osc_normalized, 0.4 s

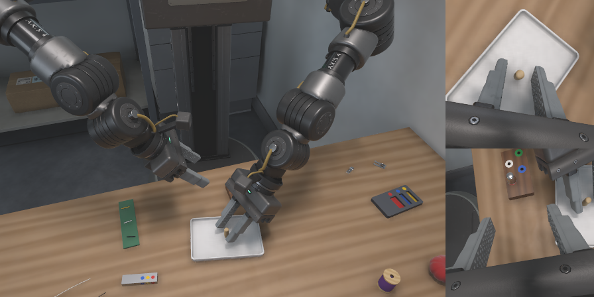R 560 -90 117, -9 64 -76, 99 13 -1, 62. L 661 -45 32, 23 -57 -79, -93 -38 0, 30. Camera 1049 -129 650, -71 13 -69, 17 98 1

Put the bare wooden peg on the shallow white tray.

[0.000, 0.000, 0.000, 0.000, 0.000, 0.000, -0.12, -0.015, 0.024, 0.046, 0.000, 0.000, 0.000, 0.46]
